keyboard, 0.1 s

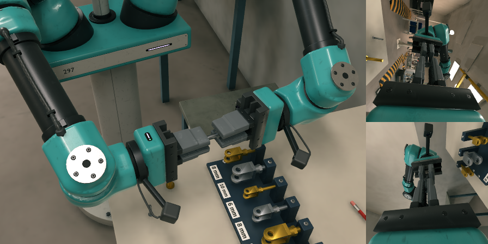R 27 488 441, 91 0 41, 0 100 -1, 7. L 68 488 460, -89 0 -47, 1 -100 -1, 13. Camera 1497, 0 71 71, 100 0 0

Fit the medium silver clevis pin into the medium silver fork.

R> z21 L> x4
